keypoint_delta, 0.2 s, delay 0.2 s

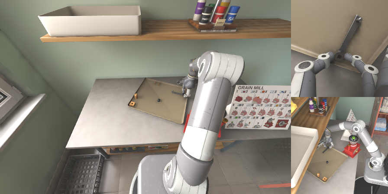R 338 643 637, 0 100 4, -1 -4 100, 25, tips 0 -26 176, 30 121 160, 0 23 179, -30 124 158. Base. Camera 1504, 0 73 68, 100 0 0

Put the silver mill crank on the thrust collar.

R500494498500499521501500484t500524490i500491507m500465483r500491508
